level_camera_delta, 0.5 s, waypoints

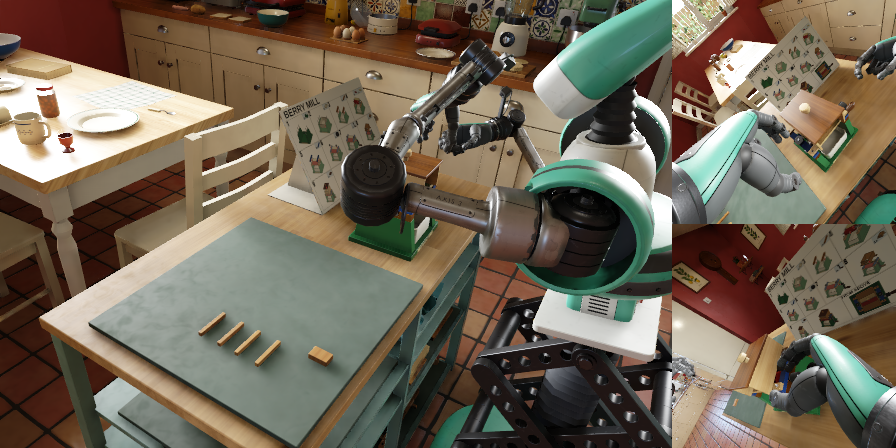R 346 529 1286, -46 12 -88, -87 14 47, 36, tips 15 21 124, 23 72 125, 6 72 125, -10 40 66, -22 39 59. L 229 416 1026, 8 99 7, 62 0 -78, 54, tips 15 -12 124, 24 -81 126, 7 -82 125, -10 -40 66, -22 -40 59. Base. Camera 738, 3 52 85, 100 -5 0

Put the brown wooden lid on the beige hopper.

done
